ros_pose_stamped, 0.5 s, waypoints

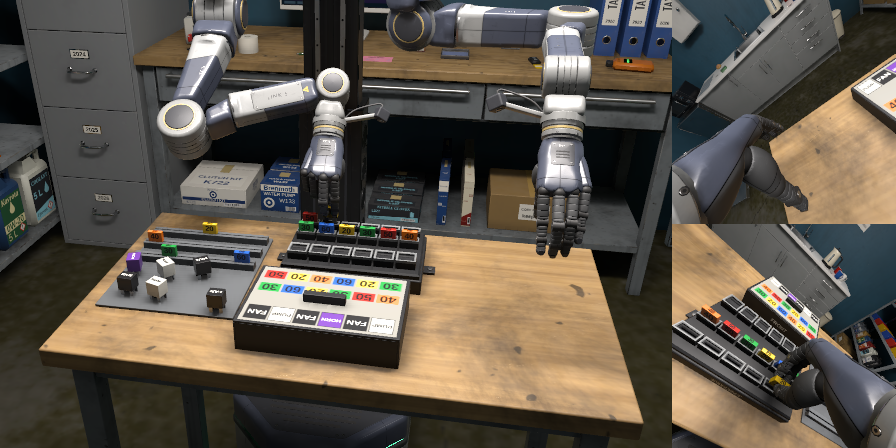R 336 83 970, 3 0 -100, 100 5 3, 3, tips 15 36 125, 23 55 125, 5 54 126, -10 43 56, -22 42 51. L 548 455 1071, 0 -1 -100, -100 -1 0, 96, tips 15 12 123, 21 -106 124, 4 -106 125, -13 -107 122, -28 -104 102. Base. Camera 1526 317 1566, -87 -16 -46, -19 98 0
right_pose: {position: {x: 0.3364, y: 0.0830, z: 0.9699}, orientation: {x: 0.691, y: 0.723, z: 0.008, w: 0.012}}
right_gripper: {position: 0.0034}
right_thumb: {thumb_x: 0.0149, thumb_y: 0.0362, thumb_z: 0.1245}
right_index: {index_x: 0.0234, index_y: 0.0553, index_z: 0.1253}
right_middle: {middle_x: 0.0049, middle_y: 0.0539, middle_z: 0.1258}
right_ring: {ring_x: -0.0099, ring_y: 0.0430, ring_z: 0.0558}
right_little: {little_x: -0.0219, little_y: 0.0422, little_z: 0.0508}
left_pose: {position: {x: 0.5478, y: 0.4552, z: 1.0709}, orientation: {x: 0.712, y: -0.702, z: 0.001, w: 0.004}}
left_gripper: {position: 0.0960}
left_thumb: {thumb_x: 0.0151, thumb_y: 0.0120, thumb_z: 0.1231}
left_index: {index_x: 0.0211, index_y: -0.1057, index_z: 0.1242}
left_middle: {middle_x: 0.0040, middle_y: -0.1062, middle_z: 0.1253}
left_ring: {ring_x: -0.0125, ring_y: -0.1069, ring_z: 0.1215}
left_little: {little_x: -0.0281, little_y: -0.1044, little_z: 0.1022}
base: {forward: 0.0000, left: 0.0000, turn_left: 0.000}

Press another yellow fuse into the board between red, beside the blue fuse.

right_pose: {position: {x: 0.3364, y: 0.0830, z: 0.9599}, orientation: {x: 0.687, y: 0.726, z: 0.007, w: 0.013}}
right_gripper: {position: 0.0000}
right_thumb: {thumb_x: 0.0181, thumb_y: 0.0600, thumb_z: 0.1148}
right_index: {index_x: 0.0218, index_y: 0.0443, index_z: 0.1206}
right_middle: {middle_x: 0.0056, middle_y: 0.0415, middle_z: 0.1193}
right_ring: {ring_x: -0.0100, ring_y: 0.0432, ring_z: 0.0556}
right_little: {little_x: -0.0215, little_y: 0.0422, little_z: 0.0507}
left_pose: {position: {x: 0.5482, y: 0.4552, z: 1.0707}, orientation: {x: 0.712, y: -0.702, z: 0.001, w: 0.004}}
base: {forward: 0.0005, left: -0.0004, turn_left: 0.000}
